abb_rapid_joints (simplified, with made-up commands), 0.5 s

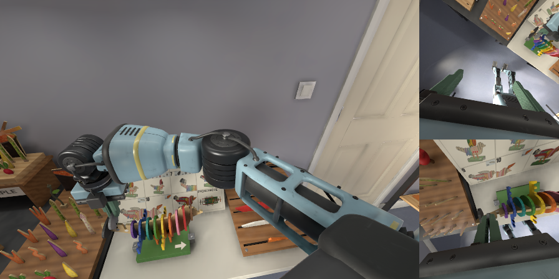R joints 105 -4 -91 59 -92 88 -98, 534 59 167, 1 0 -100, -34 -94 0, 5. L joints 7 132 38 111 137 -94 41, 344 304 460, 0 0 -100, 0 -100 0, 110. Torso joints 477. Base. Head -28 32. Camera 143 -43 600, 74 -40 -53, -48 -88 0
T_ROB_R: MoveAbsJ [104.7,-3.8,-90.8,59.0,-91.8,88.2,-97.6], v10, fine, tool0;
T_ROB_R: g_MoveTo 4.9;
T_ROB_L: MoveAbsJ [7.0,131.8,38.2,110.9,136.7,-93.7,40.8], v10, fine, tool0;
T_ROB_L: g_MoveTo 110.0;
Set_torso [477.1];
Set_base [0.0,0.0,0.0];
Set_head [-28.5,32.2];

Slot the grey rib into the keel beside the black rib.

T_ROB_R: MoveAbsJ [102.5,-4.0,-92.0,58.3,-93.0,86.1,-97.9], v50, fine, tool0;
T_ROB_R: g_MoveTo 0.0;
Set_base [0.0,-0.1,0.0];
